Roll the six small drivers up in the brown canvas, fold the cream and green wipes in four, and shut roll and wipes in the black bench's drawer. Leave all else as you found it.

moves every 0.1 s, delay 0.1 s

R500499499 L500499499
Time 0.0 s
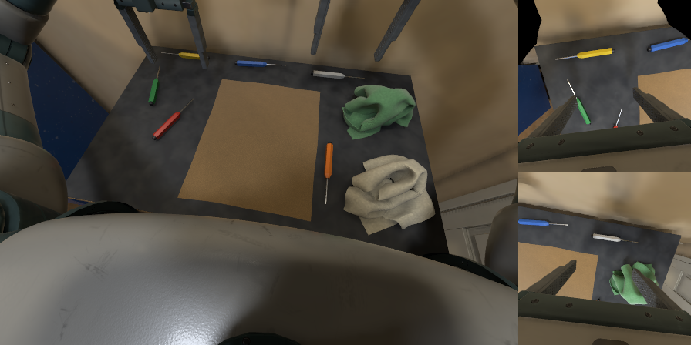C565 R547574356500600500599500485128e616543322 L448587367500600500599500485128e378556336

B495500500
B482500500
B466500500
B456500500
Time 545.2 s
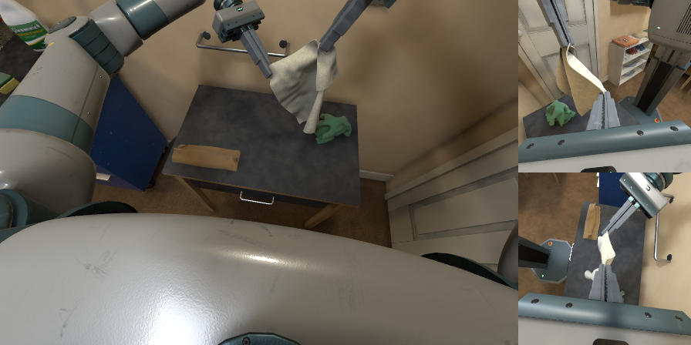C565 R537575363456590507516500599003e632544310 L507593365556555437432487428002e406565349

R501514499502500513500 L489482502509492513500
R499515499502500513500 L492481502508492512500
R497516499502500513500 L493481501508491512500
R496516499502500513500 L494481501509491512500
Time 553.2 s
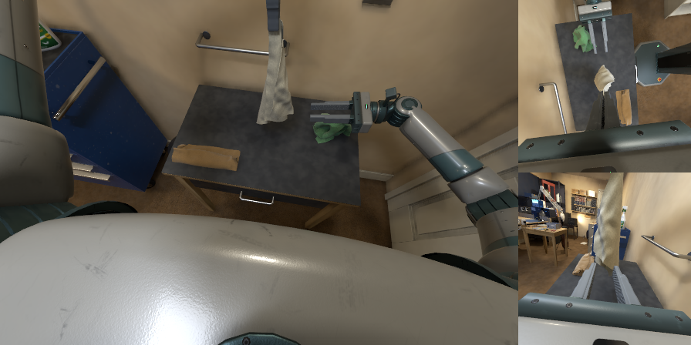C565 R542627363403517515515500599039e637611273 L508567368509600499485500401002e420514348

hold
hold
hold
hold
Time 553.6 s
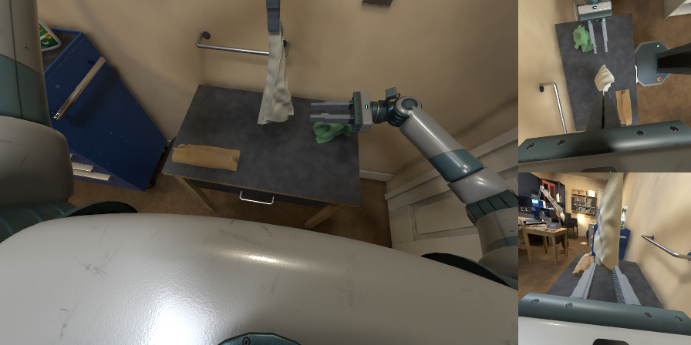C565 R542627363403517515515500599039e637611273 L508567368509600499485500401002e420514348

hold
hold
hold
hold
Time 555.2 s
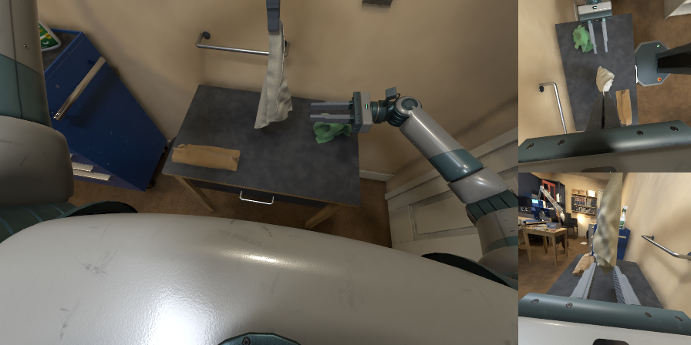C565 R542627363403517515515500599039e637611273 L508567368509600499485500401002e420514348

hold
hold
hold
hold
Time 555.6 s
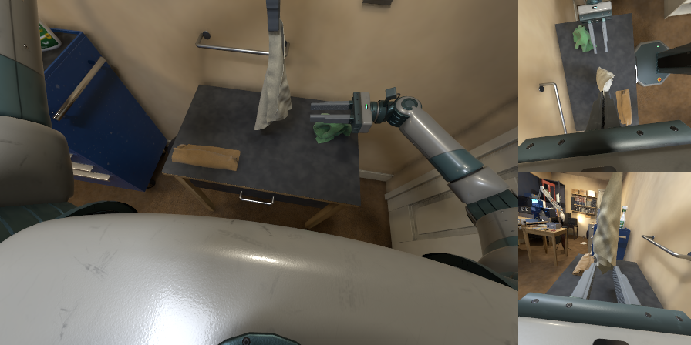C565 R542627363403517515515500599039e637611273 L508567368509600499485500401002e420514348

hold
hold
hold
hold
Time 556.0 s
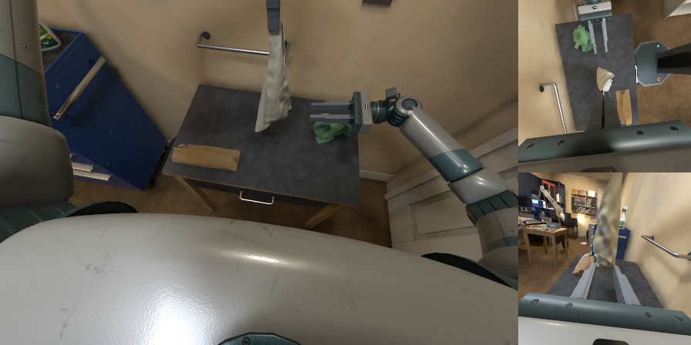C565 R542627363403517515515500599039e637611273 L508567368509600499485500401002e420514348

hold
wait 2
L499499499500497500500
L499499499500493500500e501497499
L499499499500489500500
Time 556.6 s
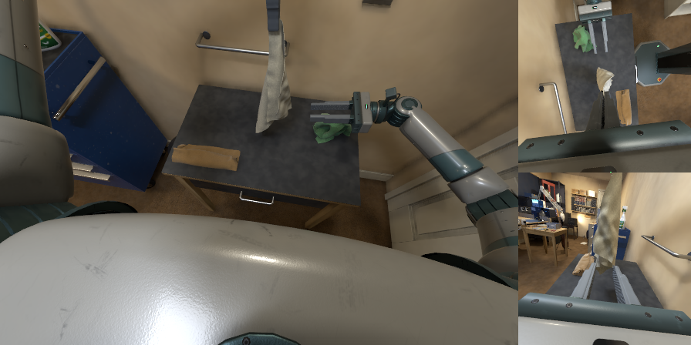C565 R542627363403517515515500599039e637611273 L508567368508600499487500401002e420513348

L499499499500485500500
L499499499500483500500
L499499499500482500500
L499499499500482500500
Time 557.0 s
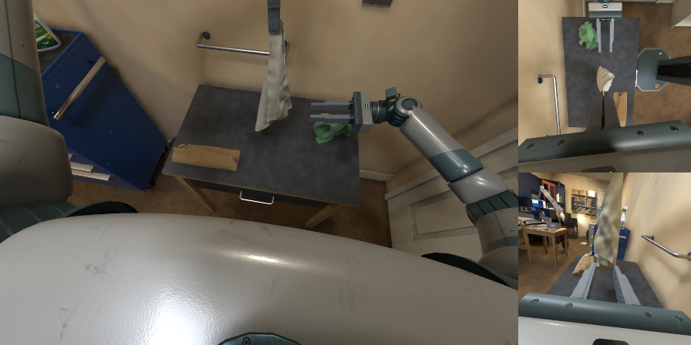C565 R542627363403517515515500599039e637611273 L508567368508600501504500400002e420512347

L499499499500482500500
R497498499500502500500 L499499499500482500500e501493498
R496498499500504500500 L499499499500481500500
R494497499500507499500 L499499498500481500500
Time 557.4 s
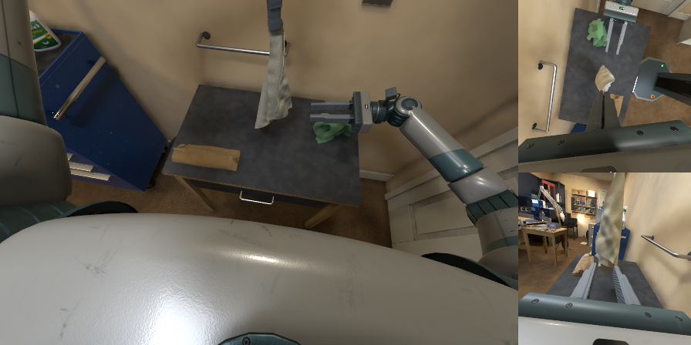C565 R541627363403517516516500599039e637611272 L508567368508600502523500403002e420510346

R493497499500509499500 L499499498500482500500
R492497499500510500500 L499499499500482500500
R492497499500510500497 L499499499500482499500
R491497499500510500500 L499499499500482499500
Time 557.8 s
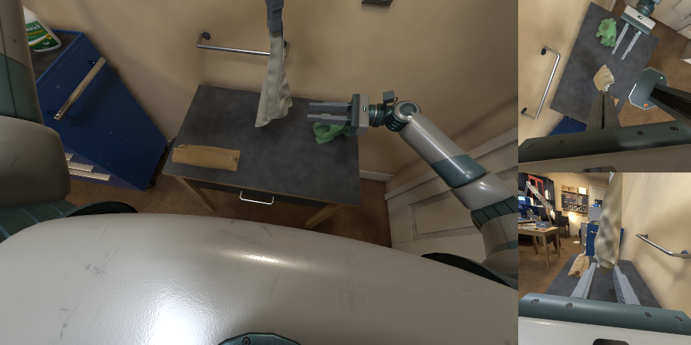C565 R540627363405518524525500597039e639611269 L508567368507600504543500410002e420508346

R491496499500510500500 L498499499500482500500
R491497499500510500500 L498499499500482500500
R492496499500510500500 L499499499500482500500e504493497
R492496499500510500500 L499499499500482500500
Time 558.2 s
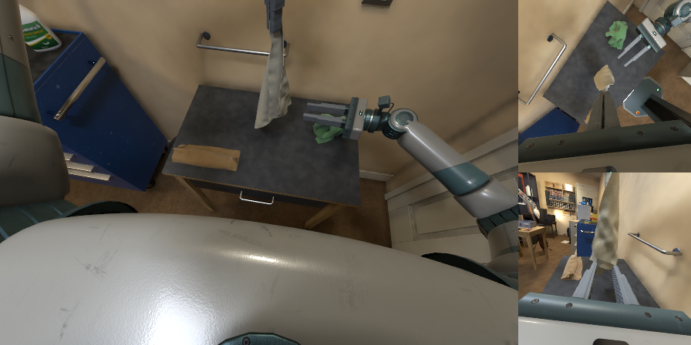C565 R537626363408518535536500593036e641611265 L508567368506600505561500421002e421507345

R492496499500510500496 L499499499501482500500
R492496500500511500500e509486501 L498499499501481500500
R492496500500511500500e510481506 L498499499500481500500
R491497500500510499500e513468516 L498499499500482500500
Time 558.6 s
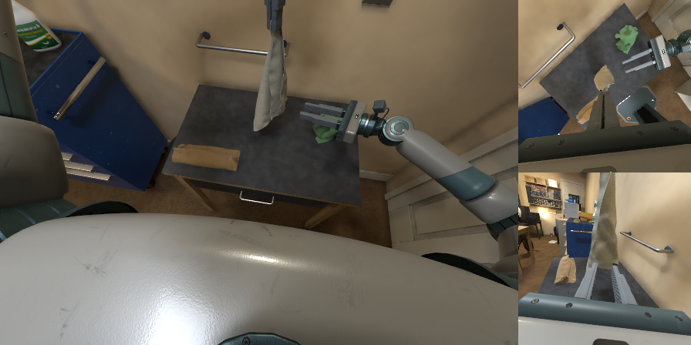C565 R534625363413518546547500588032e644608264 L508567368505600507577501436002e421504344

R491495498501509500500e515456525 L499499499500482500500
R486491496501507502500 L499499499500484500500
R487492495501506502497 L499499499500487500500
R495496498500506500500e504445538 L499499499500488500500
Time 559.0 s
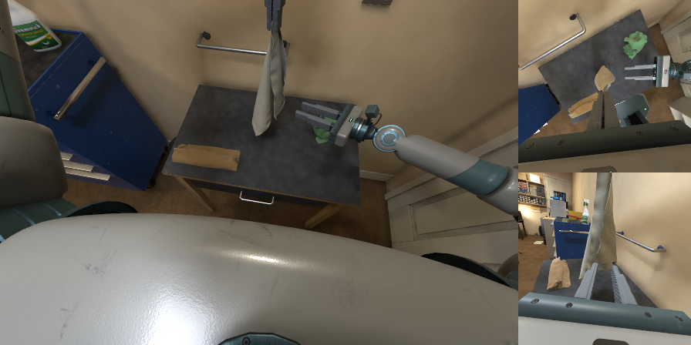C565 R530623363419517556557500582032e649589275 L508567368503600508589501455002e422501343

R501500499499508499500e500455531 L498499499500487500500
R501500499499509499500 L499499498500485500500
R497499499500510499500 L499499498500483500500
R494499499500511499497 L499499498501482499500
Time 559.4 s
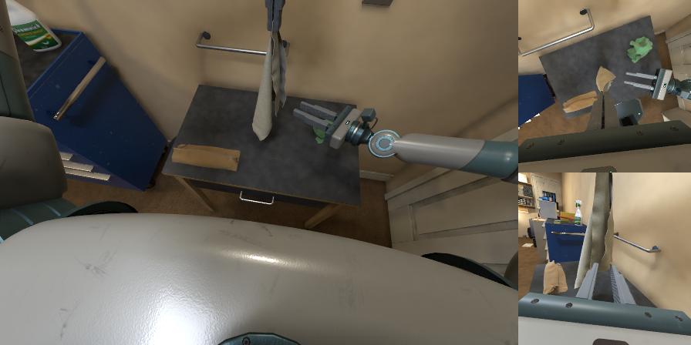C565 R530623363425517564565501576029e649577284 L508567368502600508595501470002e424500342

R493498499500511499500 L498499499501482499500
R493498499500511499500 L498499499500482500500
R493498499500510499500 L498499499500482500500e506494497
R493497498500510499500 L499499498500482500500
